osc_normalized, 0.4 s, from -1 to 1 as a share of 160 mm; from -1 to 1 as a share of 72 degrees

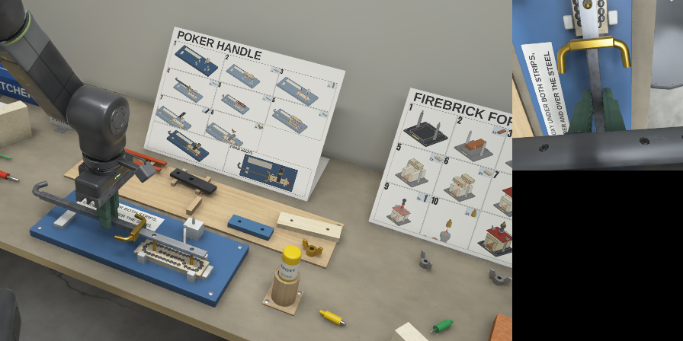R 311 -277 68, 0 0 -100, -82 58 0, 12. Base. Camera -494 -298 772, 77 -24 -59, -23 -97 10

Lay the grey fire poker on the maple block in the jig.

[-0.004, 0.000, -0.042, 0.000, 0.000, 0.000, 1.00, 0.000, 0.000, 0.000]
